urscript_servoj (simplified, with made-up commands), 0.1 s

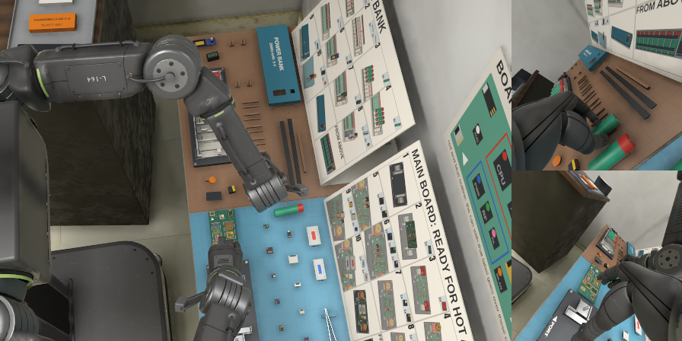R joints 98 52 -118 119 102 -34 -30, 409 -102 935, 0 0 -100, 9 100 0, 81, tips 13 -10 103, 18 89 104, 3 90 105, -11 90 102, -24 88 86. L joints 99 -1 -141 74 101 -79 156, 531 108 868, 0 0 -100, -2 -100 0, 6, tips 13 -26 104, 13 -52 105, 6 -37 57, -8 -33 51, -17 -33 47. Torso joints 748. Base. Camera 417 -417 2140, 7 39 -92, 99 -16 1
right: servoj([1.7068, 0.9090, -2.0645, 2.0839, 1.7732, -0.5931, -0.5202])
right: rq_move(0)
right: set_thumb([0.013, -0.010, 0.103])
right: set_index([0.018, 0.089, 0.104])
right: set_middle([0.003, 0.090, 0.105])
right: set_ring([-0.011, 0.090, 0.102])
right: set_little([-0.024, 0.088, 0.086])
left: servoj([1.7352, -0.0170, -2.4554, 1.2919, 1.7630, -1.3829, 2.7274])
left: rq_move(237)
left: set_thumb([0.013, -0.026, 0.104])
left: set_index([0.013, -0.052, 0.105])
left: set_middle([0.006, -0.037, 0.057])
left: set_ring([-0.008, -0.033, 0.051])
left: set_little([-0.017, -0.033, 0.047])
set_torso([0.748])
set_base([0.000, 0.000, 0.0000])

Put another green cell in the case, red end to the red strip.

right: servoj([1.7072, 0.9095, -2.0648, 2.0849, 1.7724, -0.5929, -0.5194])
left: servoj([1.7901, 0.0036, -2.4368, 1.3410, 1.7729, -1.4053, 2.7190])
left: rq_move(255)
left: set_thumb([0.014, -0.043, 0.100])
left: set_index([0.015, -0.038, 0.100])
left: set_middle([0.006, -0.037, 0.054])
left: set_ring([-0.008, -0.033, 0.049])
left: set_little([-0.017, -0.033, 0.045])
set_base([0.000, 0.000, -0.0005])
